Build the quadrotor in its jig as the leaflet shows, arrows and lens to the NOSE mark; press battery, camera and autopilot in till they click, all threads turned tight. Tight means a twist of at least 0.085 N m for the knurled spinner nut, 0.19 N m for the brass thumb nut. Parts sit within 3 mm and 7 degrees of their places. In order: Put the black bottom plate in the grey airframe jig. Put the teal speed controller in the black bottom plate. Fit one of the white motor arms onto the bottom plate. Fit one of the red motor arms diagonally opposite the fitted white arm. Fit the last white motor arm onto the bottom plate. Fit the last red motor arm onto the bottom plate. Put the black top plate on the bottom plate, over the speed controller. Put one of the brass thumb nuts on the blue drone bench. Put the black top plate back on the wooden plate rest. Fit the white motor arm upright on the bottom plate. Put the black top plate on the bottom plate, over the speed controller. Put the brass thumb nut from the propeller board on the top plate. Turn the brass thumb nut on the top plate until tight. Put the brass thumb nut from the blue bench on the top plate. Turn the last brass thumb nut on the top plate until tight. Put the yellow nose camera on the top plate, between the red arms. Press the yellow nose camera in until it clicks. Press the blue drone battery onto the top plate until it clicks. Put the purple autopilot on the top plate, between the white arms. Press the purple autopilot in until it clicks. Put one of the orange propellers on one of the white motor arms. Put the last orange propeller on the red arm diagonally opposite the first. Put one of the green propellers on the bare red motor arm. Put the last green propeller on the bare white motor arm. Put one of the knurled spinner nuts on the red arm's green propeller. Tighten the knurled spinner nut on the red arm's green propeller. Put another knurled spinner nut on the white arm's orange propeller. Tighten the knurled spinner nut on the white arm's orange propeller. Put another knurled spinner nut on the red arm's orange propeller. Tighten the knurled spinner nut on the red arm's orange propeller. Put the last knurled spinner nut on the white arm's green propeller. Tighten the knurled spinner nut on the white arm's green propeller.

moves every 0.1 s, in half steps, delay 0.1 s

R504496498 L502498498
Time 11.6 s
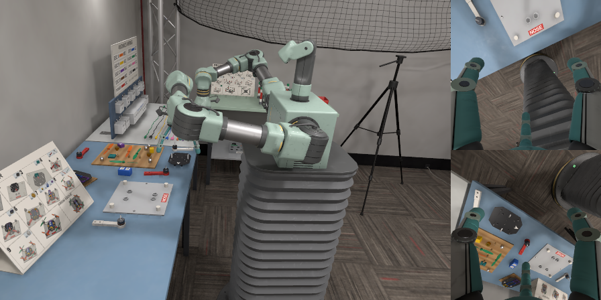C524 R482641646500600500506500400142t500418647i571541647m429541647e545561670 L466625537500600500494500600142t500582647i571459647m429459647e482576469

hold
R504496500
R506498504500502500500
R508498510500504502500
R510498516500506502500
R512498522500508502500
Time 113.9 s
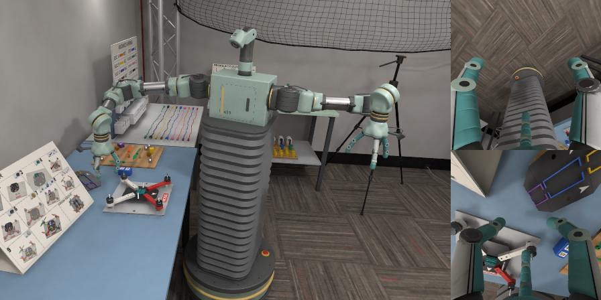C524 R379677574499600500516500599106t500438651i552530650m448530650e386602642 L649625535500600500480500402142t500582647i571459647m429459647e670590598

Ri516509497
Rt500491498i510506497m490506497
Rt500498499m495503498
Rt500499500
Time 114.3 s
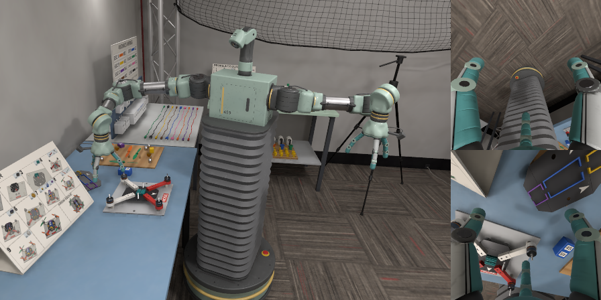C524 R379677574499600500516500599142t500419647i569540647m431540647e386602642 L649625535500600500480500402142t500582647i571459647m429459647e670590598

Rt500499499
Rt500510500i494496500m506496500
R498502502t500512500i490494500m510494500
R496504504500500502500t500511500i490494500m510494500
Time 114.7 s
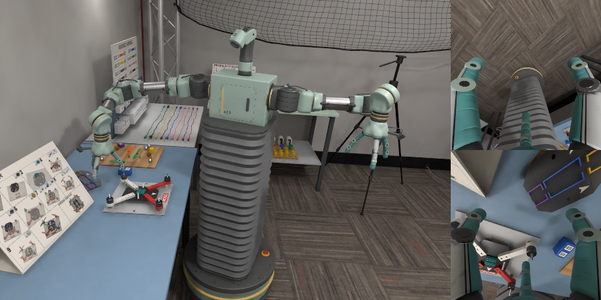C524 R379677574499600500516500599132t500427647i564537647m436537647e386602642 L649625535500600500480500402142t500582647i571459647m429459647e670590598

R492508506t500507499i491495499m509495499
R488508508t500506500i491495500m509495500
R484508508502500504500t500505500i490494500m510495500
R482508510t500506500i490494500m510494500
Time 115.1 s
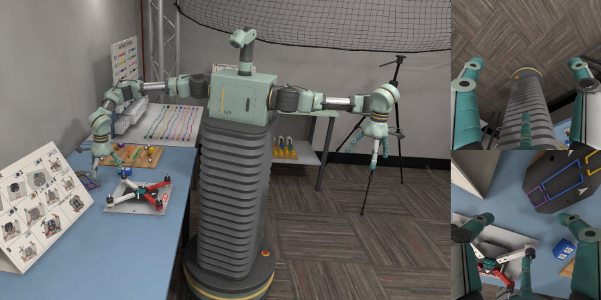C524 R377678574498600500516500599108t500436647i553530647m447531647e386602642 L649625535500600500480500402142t500582647i571459647m429459647e670590598

R478510510502498504500t500507500i490494500m510494500
R474510512502498504500t500508500i490494500m510494500
R470510514502498506500t500508500i490494498m510494498
R468510516502498508500t500508500i490494494m510494494
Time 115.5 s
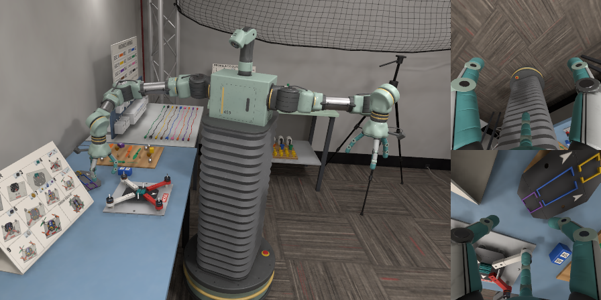C524 R373680576496600502515499599083t500445647i540523646m459523646e386603642 L649625535500600500480500402142t500582647i571459647m429459647e670590598

R466512516502498508500t500508500i491495491m509495491
R462512518502498508500t500508500i495497494m505497494
R460512518502498508500t500511494i498499496m503499496
R460512520504498508500t500512490
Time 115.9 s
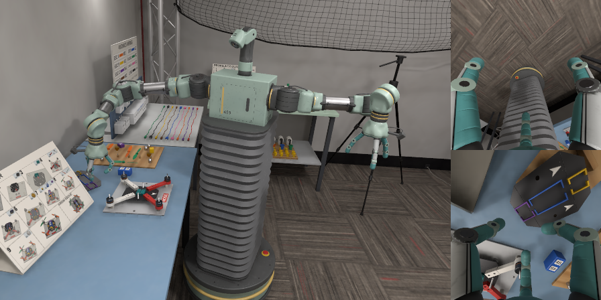C524 R368682578492600503514499599062t500456646i532518638m468518638e386603643 L649625535500600500480500402142t500582647i571459647m429459647e670590598

R460510518504498508500t500503500i496498498m504498498
R460510518504498508500t500499502i500500499m500500499
R460510518502498508500t500502497m499500500
R460510518502498508500t500505496i498499499m502498499
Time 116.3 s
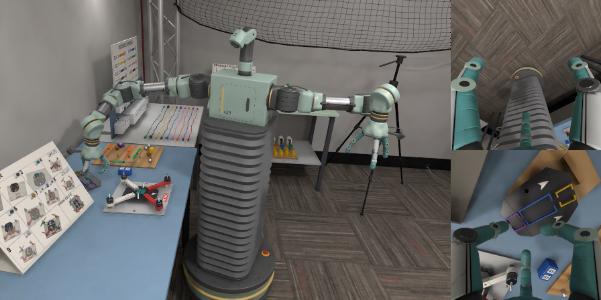C524 R361684581487599505513497599057t500461642i531518637m470518637e387604643 L649625535500600500480500402142t500582647i571459647m429459647e670590598

R462508518502498508500t500501497i501500501m499500501
R464506516502498506500t500500499
R468506514502498506500t500500498m498501501
R472506514502498506500
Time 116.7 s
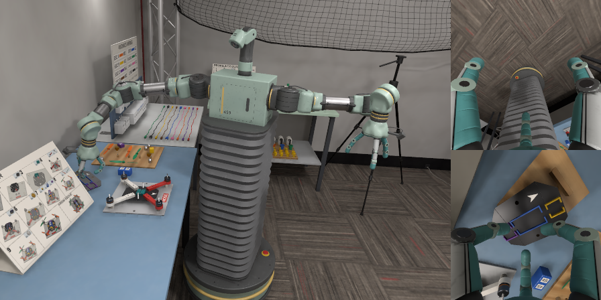C524 R356686583484599505512497599056t500463639i531517637m470517637e387604643 L649625535500600500480500402142t500582647i571459647m429459647e670590598

R476506512502498506500
R478504510
R480502510502500504500
R484502508
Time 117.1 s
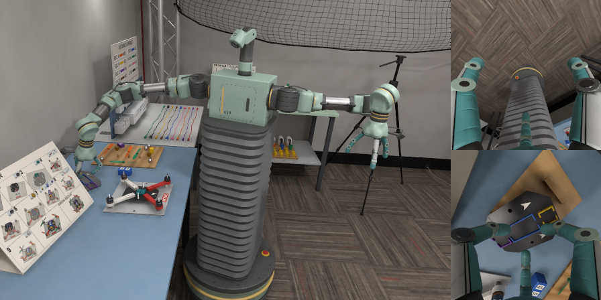C524 R352687584482598506511496599056t500464637i531517638m469518638e387605642 L649625535500600500480500402142t500582647i571459647m429459647e670590598

R488500506502500502500
R492500506
hold
hold
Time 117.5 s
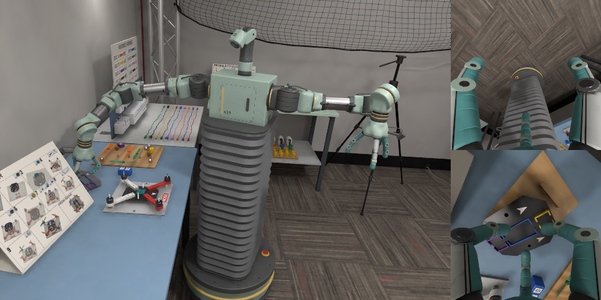C524 R350687585481598507511495599056t500464637i531517638m469518638e387605642 L649625535500600500480500402142t500582647i571459647m429459647e670590598

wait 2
R498506502500498502500t500501498i499500498m501500498
R498514502t500503499i497499499m503499499
R496524504t500501498i499500498m501500498
R494526504500500502500t500502500i497499500m502498500
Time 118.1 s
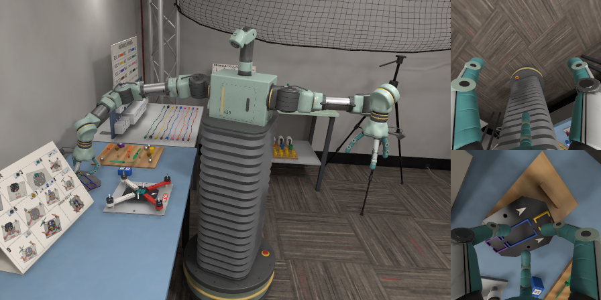C524 R349689585480598507511495599052t500466636i530517636m471517636e387606641 L649625535500600500480500402142t500582647i571459647m429459647e670590598

R494526504t500504499i495497499m505497499
R496520502t500499500i501500500m499500500
R498516502t500498500
R498510502
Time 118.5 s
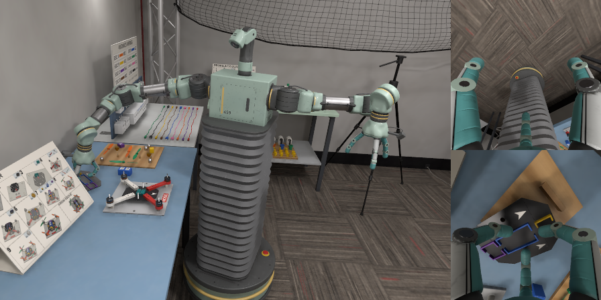C524 R348693586479598507511495599049t500467635i528516636m472516636e387608640 L649625535500600500480500402142t500582647i571459647m429459647e670590598

R500506502
hold
hold
Ri500501500
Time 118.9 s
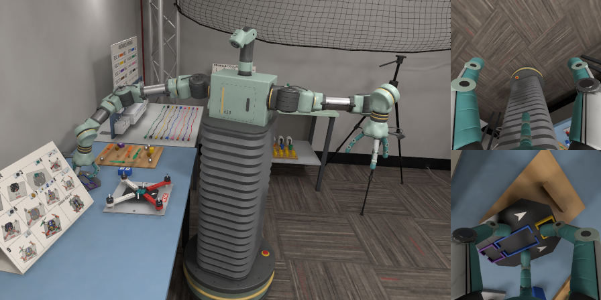C524 R348694586479598507511495599052t500466635i530517635m471517635e387608640 L649625535500600500480500402142t500582647i571459647m429459647e670590598

Rm499501500
Rt500501499
Rt500505497i496498497m504498497
hold
R500498502m504497498
Ri497498499m501499499
Rt500498502i499499500m503498499
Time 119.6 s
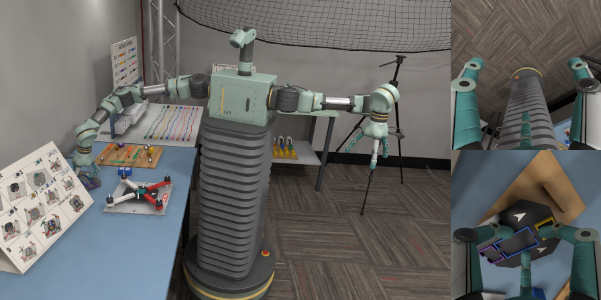C524 R348694586479598507511495599045t500470633i526516633m474515633e387608640 L649625535500600500480500402142t500582647i571459647m429459647e670590598

R500498502t500501501i497498499m505497498
hold
Rt500504497i496498498m506496498
Rt500505496i496498498
hold
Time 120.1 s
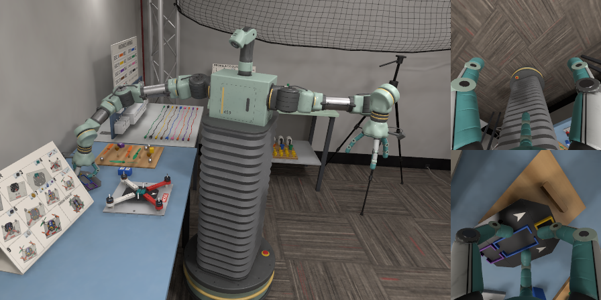C524 R348694586479598507511495599043t500469634i524513632m475515633e387608640 L649625535500600500480500402142t500582647i571459647m429459647e670590598

Ri499500500m505494497
Rt500504498i501501501m505493497
hold
hold
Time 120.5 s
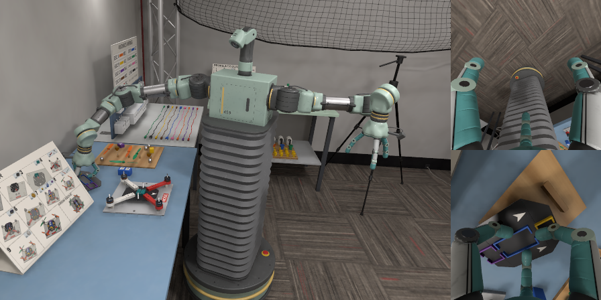C524 R348694586479598507511495599041t500469633i522512631m476516633e387608640 L649625535500600500480500402142t500582647i571459647m429459647e670590598

Rt500502499m502496499
Rt500501500i499500500m501500500
Rt500499501i501501500m499501500
Rt500497503i502501500m498502500
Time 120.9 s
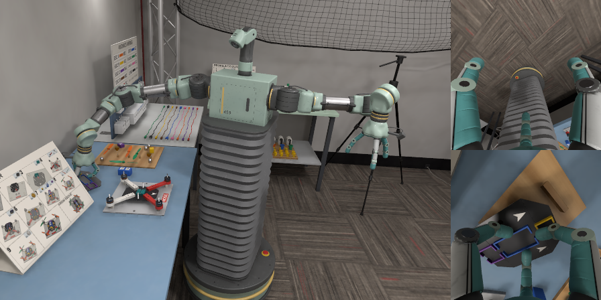C524 R348694586479598507511495599042t500469633i522513631m475516633e387608640 L649625535500600500480500402142t500582647i571459647m429459647e670590598

Rt500497503
Rt500499501i502501500m498501500
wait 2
R502500502500498500500t500500499
R504500500498498500500
R504500500498496500500t500500499
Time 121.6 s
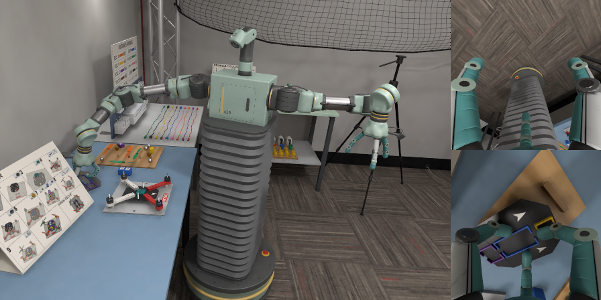C524 R348694586479598507510495599046t500467634i525514631m473518633e387608640 L649625535500600500480500402142t500582647i571459647m429459647e670590598

R502500500t500500498
Rt500501499
R500500502t500501500
hold
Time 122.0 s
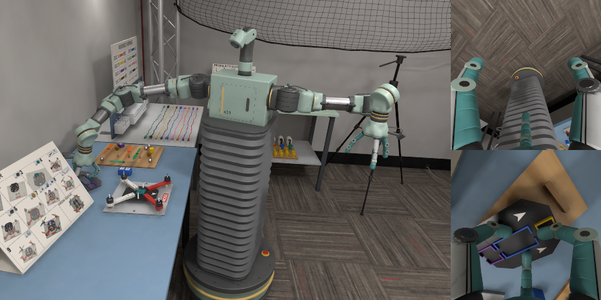C524 R348694586479598506509496600046t500468633i525514631m473518633e387608640 L649625535500600500480500402142t500582647i571459647m429459647e670590598

Rt500504500i498499502m503496500
Rm504496500
Rt500499500i497499502
Ri496498500m499499500
R500502502i495498500
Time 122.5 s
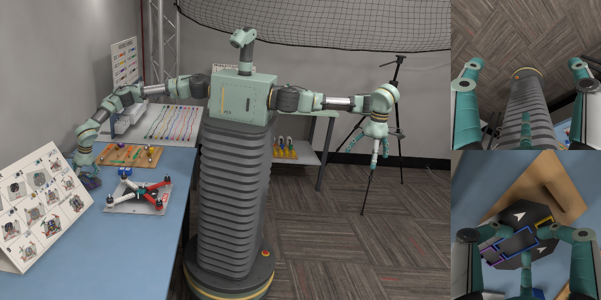C524 R348694585479598506509496600043t500469633i524513633m475516633e387608640 L649625535500600500480500402142t500582647i571459647m429459647e670590598

Ri495498500
Ri496498500
Ri496498500
Ri496498501
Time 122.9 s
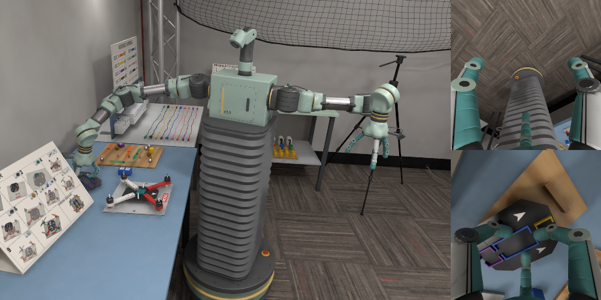C524 R348694586479598506509496600040t500468633i519510632m474515632e387608640 L649625535500600500480500402142t500582647i571459647m429459647e670590598

Ri496498501
Ri496498501
Rt500502499i498499498m502499499
Rt500504499i496498497m505497499
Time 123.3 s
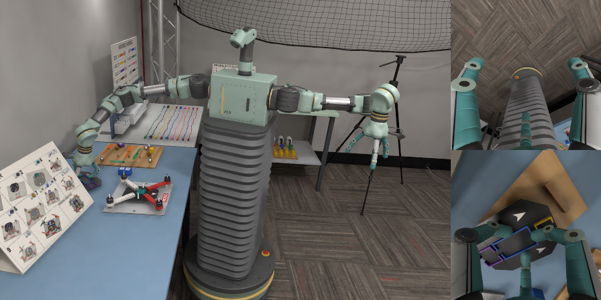C524 R348694586479598506509496600037t500468633i515508633m473515632e387608640 L649625535500600500480500402142t500582647i571459647m429459647e670590598

Ri497499497m505497498
Rt500504498m506497498
Ri497499499
Rm506496498
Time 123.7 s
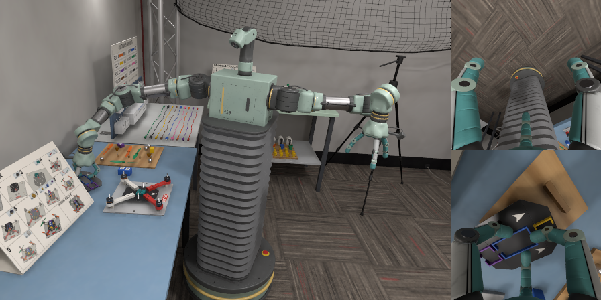C524 R348695585479598506509496600035t500469633i514508630m474516632e387608640 L649625535500600500480500402142t500582647i571459647m429459647e670590598

Rm506495497
hold
Ri500501501m505495497
hold
hold
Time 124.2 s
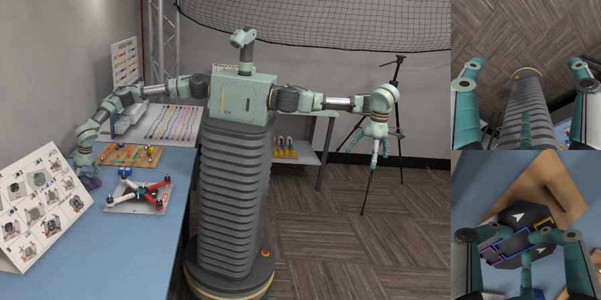C524 R348695585479598506509496600034t500469632i512506630m475516632e387608640 L649625535500600500480500402142t500582647i571459647m429459647e670590598

R500496502
R500490502i501502502m505494497
R500484502
R500478502
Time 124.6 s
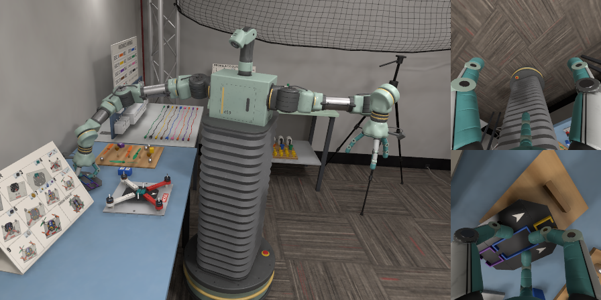C524 R348694586479598506509496600034t500469632i513507631m475516632e387608641 L649625535500600500480500402142t500582647i571459647m429459647e670590598

R502476502
R502476502
R502480502
R500484500
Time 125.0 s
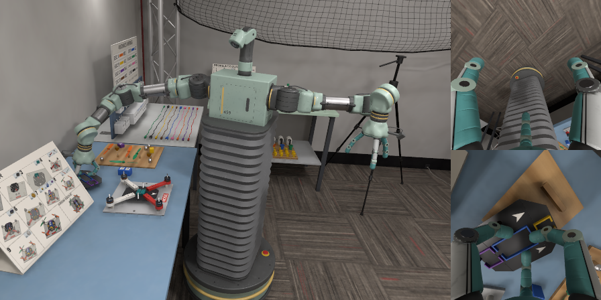C524 R348692586479598506509496600035t500469632i513507632m475516632e387607642 L649625535500600500480500402142t500582647i571459647m429459647e670590598

hold
Rt500504498m505493496
hold
hold
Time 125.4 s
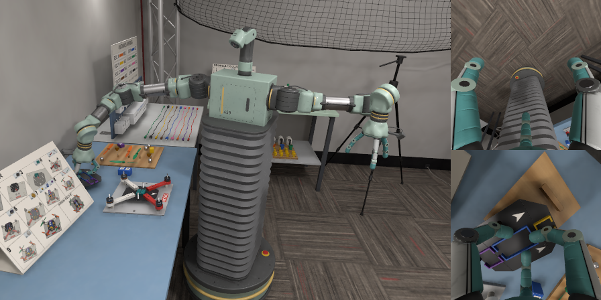C524 R348690585479598506509496600035t500469632i513507632m475515632e387606642 L649625535500600500480500402142t500582647i571459647m429459647e670590598

R506472500498504500500
R512448498496510500500
R530424492494526498500
R548416489490544496500
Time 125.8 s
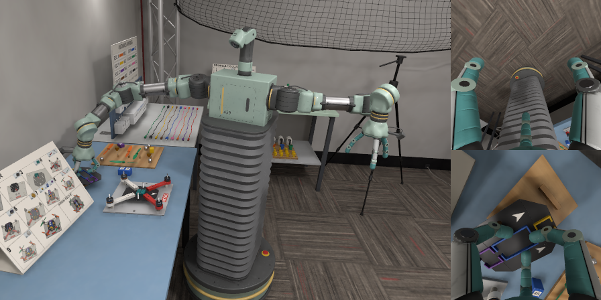C524 R350684585479598506513497599035t500469632i513507632m475515632e387604644 L649624535500600500480500402142t500582647i571459647m429459647e670590598

R568422481488562496500
R582434475486576494500
R594450471486586494500
R600462469486592492500
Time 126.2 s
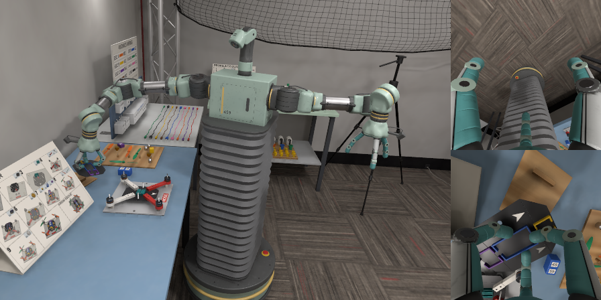C524 R361674581484599505548503588035t500469632i513507632m475515632e386601645 L649625535500600500480500402142t500582647i571459647m429459647e670590598

R604474467486596492500
R604482469488596492500
R604488467488596492500
R602494469490596492500
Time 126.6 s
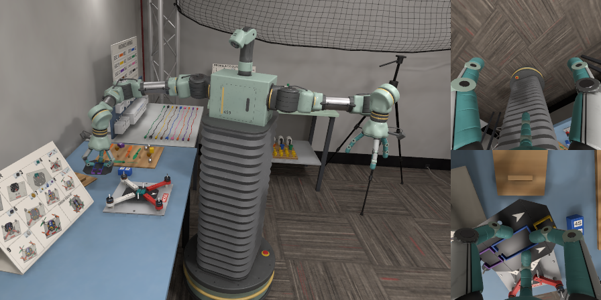C524 R375671577490599505581506558035t500469632i513507632m475515632e386601644 L649625535500600500480500402142t500582647i571459647m429459647e670590598

R602500469492598492500
R602504469494598490500
R604508467496598490500
R604510467496596490500
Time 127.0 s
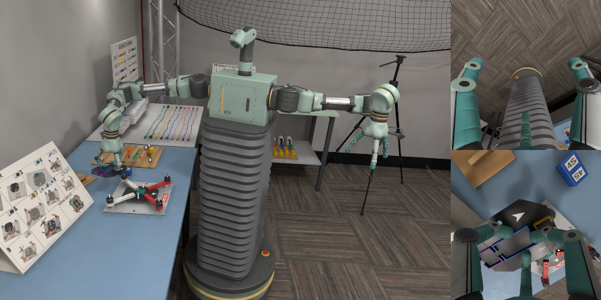C524 R393671571497600504600503504035t500469632i513507632m475515632e387606638 L649625535500600500480500402142t500582647i571459647m429459647e670590598

R604514469498596492500
R602518469500598492500e513538454
R602524469500598492500
R600528469502596490500
